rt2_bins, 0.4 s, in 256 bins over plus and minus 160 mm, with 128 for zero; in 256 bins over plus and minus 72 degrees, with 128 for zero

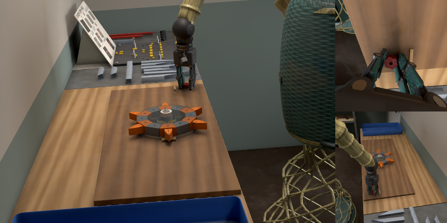R 533 -282 37, -1 -9 -100, 96 -29 2, 30. Camera 440 1735 704, 8 -93 -36, -100 -6 -6

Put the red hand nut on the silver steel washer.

0 129 141 165 128 128 135 255
